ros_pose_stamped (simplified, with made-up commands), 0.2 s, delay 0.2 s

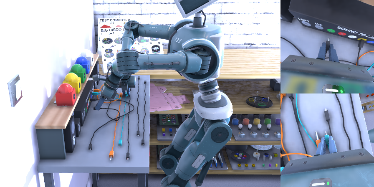R 377 -177 18, -3 -51 -86, -100 4 1, 12. L 502 79 52, 52 2 -86, 2 -100 0, 12. Base. Camera 271 1647 780, 1 -92 -39, -100 -1 -1
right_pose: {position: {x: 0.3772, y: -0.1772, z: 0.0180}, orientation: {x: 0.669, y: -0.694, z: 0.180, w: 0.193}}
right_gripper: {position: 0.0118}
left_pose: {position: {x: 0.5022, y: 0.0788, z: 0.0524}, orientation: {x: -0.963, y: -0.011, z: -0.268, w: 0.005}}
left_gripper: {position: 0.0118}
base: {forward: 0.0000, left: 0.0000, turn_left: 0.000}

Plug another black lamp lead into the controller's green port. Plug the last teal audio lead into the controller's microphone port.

right_pose: {position: {x: 0.3783, y: -0.1778, z: 0.0152}, orientation: {x: 0.669, y: -0.695, z: 0.181, w: 0.190}}
right_gripper: {position: 0.0000}
left_pose: {position: {x: 0.5156, y: 0.0767, z: 0.0439}, orientation: {x: -0.963, y: 0.007, z: -0.268, w: 0.001}}
left_gripper: {position: 0.0000}
